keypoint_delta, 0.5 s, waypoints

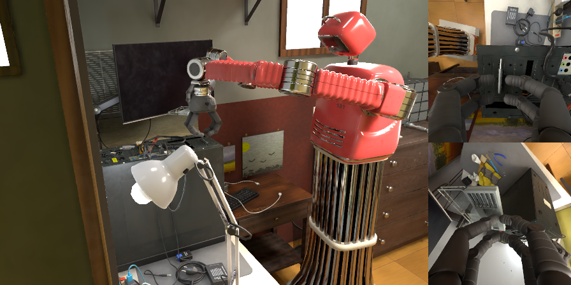R -98 281 1371, -44 80 -41, 84 21 -50, 0, tips 19 -9 145, 18 7 144, -18 5 145, -18 -4 146. L -48 342 1127, 0 100 0, -91 0 -41, 15, tips 19 16 131, 18 -15 131, -18 -16 131, -18 15 131. Camera 758, -1 31 95, 100 3 0

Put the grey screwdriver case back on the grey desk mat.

R500500500496498502504500498t500523486i500471481m500467476r500535475 L505477497497501498505501502t500502500i500498500m500498500r500502500
